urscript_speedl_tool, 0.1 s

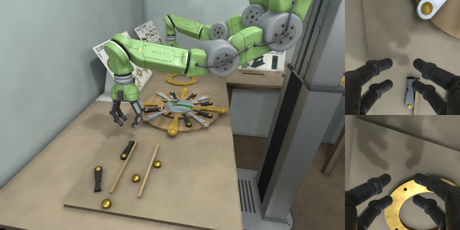R -9 420 1294, 0 100 -1, 99 0 14, 31, tips 19 -24 146, 18 24 146, -18 23 146, -18 -24 146. L -159 415 643, 0 100 -1, 99 0 -17, 29, tips 19 22 146, 18 -22 147, -18 -23 147, -18 23 147. Base. Camera 1304, 0 52 85, 100 0 0

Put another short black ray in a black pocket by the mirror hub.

speedl(in_tool([-0.018, -0.006, -0.008, -0.01, 0.03, 0.00]), a=5) # right
rq_move(192) # right
set_thumb([0.000, 0.000, 0.000]) # right
set_index([0.000, 0.000, 0.000]) # right
set_middle([0.000, 0.000, 0.000]) # right
set_ring([0.000, 0.000, 0.000]) # right
speedl(in_tool([-0.019, 0.000, 0.006, 0.00, 0.00, 0.00]), a=5) # left
rq_move(197) # left
set_thumb([0.000, 0.000, 0.000]) # left
set_index([0.000, 0.000, 0.000]) # left
set_middle([0.000, 0.000, 0.000]) # left
set_ring([0.000, 0.000, 0.000]) # left
set_base([0.000, 0.221, -0.02])
